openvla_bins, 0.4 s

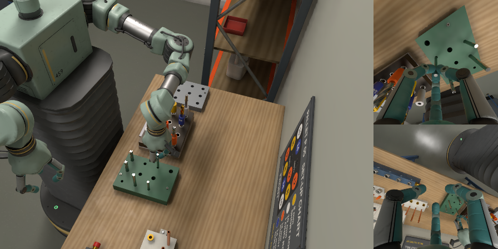R -378 142 836, -5 62 78, 41 -70 58, 45, tips 0 -31 146, 26 15 146, -26 15 146. L -100 109 1101, -5 62 78, -31 73 -61, 3, tips 0 10 146, 8 -4 146, -8 -5 146. Base. Camera 1041, 5 -62 -78

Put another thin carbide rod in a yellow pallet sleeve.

128 128 128 128 128 128 80 128 128 128 128 128 128 128 128 128 141 59 128 128 124 123 0 128 128 128 128 128 128 128 128 128 128 128 128
